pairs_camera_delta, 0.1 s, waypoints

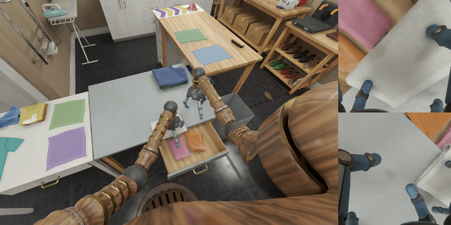R 193 -55 1081, 3 66 75, -97 19 -13, 74, tips 0 -47 179, 146 0 158, 0 47 179, -145 0 159. L 10 127 1052, 0 55 83, -94 29 -19, 150, tips 0 85 179, 144 0 160, 1 -85 179, -144 0 160. Base. Head -20 56. Camera 1766, 0 -56 -83

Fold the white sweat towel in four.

R: position x=+0 y=+0 z=+0 rotation rx=-0.1 ry=+0.4 rz=+0.7 grip=-1 thumb thumb_x=+0 thumb_y=+0 thumb_z=+0 index index_x=+1 index_y=+0 index_z=+1 middle middle_x=+0 middle_y=+0 middle_z=+0 ring ring_x=-1 ring_y=+0 ring_z=-1 | L: position x=+4 y=+5 z=+4 rotation rx=-0.4 ry=+0.2 rz=+1.1 grip=-1 thumb thumb_x=+0 thumb_y=-2 thumb_z=+1 index index_x=+3 index_y=+0 index_z=-3 middle middle_x=+1 middle_y=-3 middle_z=+0 ring ring_x=-3 ring_y=+0 ring_z=-2 | base forward=+0 left=+0 turn_left=+0.0 | head pan=+0.1 tilt=+0.0
